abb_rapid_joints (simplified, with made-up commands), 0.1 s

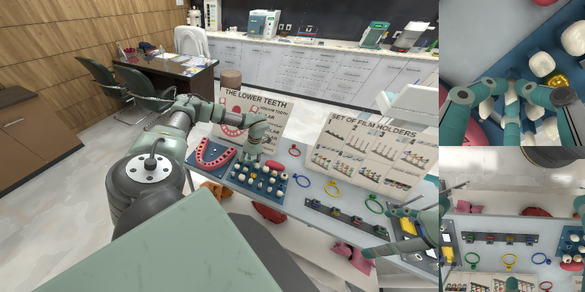R joints 92 33 -81 114 -126 121 130, 436 -119 255, 0 0 -100, 0 100 0, 142, tips 0 -82 147, 71 41 147, -71 41 147. L joints 69 58 -88 98 -130 91 -59, 471 360 45, 0 0 -100, 29 -96 0, 10, tips 0 12 146, 11 -7 147, -12 -7 147. Torso joints 451. Base. Head 54 46. Camera 74 67 646, 40 57 -72, 81 -58 0
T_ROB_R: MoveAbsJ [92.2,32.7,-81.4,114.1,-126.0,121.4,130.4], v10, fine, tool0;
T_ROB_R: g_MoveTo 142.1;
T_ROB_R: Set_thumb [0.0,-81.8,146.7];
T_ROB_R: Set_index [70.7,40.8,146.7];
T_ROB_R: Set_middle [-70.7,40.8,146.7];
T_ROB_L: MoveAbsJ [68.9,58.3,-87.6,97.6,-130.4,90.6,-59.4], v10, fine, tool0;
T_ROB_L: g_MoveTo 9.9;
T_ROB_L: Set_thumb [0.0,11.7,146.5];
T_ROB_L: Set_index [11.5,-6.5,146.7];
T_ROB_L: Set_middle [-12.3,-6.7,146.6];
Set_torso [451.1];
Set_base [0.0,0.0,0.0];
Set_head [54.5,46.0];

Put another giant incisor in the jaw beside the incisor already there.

T_ROB_R: MoveAbsJ [92.2,32.7,-81.3,114.2,-126.0,121.4,130.5], v10, fine, tool0;
T_ROB_L: MoveAbsJ [74.0,64.2,-87.1,105.1,-129.3,96.7,-59.6], v300, fine, tool0;
T_ROB_L: g_MoveTo 0.0;
T_ROB_L: Set_thumb [0.0,4.1,143.0];
T_ROB_L: Set_index [0.8,-1.0,141.3];
T_ROB_L: Set_middle [-2.3,-1.7,140.6];
Set_base [0.1,-0.1,0.0];
